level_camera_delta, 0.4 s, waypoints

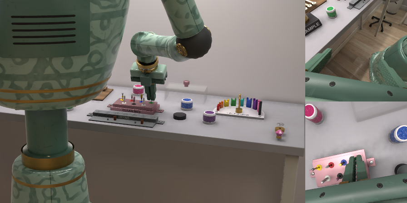R 4 507 1623, 10 92 37, 96 0 -27, 4. L -467 493 1423, 73 63 27, 18 20 -96, 110. Base. Camera 554, 1 31 95, 100 -2 0

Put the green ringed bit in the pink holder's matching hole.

R500501500500500500514 L500500500 B500500500
